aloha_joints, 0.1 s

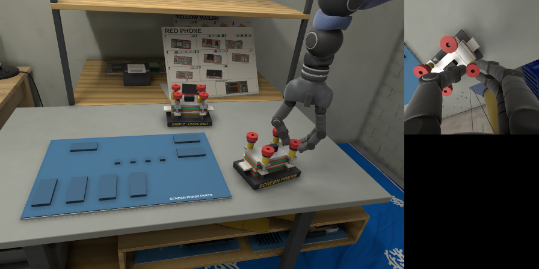R joints 127 56 -130 137 -70 7 -50, 528 -318 121, 0 0 -100, -82 -58 0, 19, tips 0 -22 176, 15 20 178, -15 20 178. Torso joints 634. Base. Camera 170 295 522, 66 -54 -52, -60 -80 7
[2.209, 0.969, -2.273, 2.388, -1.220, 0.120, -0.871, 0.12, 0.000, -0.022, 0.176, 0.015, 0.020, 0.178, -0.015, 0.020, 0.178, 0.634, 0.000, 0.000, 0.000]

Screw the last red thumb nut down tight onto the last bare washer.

[2.207, 0.976, -2.266, 2.390, -1.228, 0.114, -0.448, 0.02, 0.000, -0.008, 0.171, 0.015, 0.010, 0.175, -0.015, 0.008, 0.174, 0.633, 0.000, 0.000, 0.000]
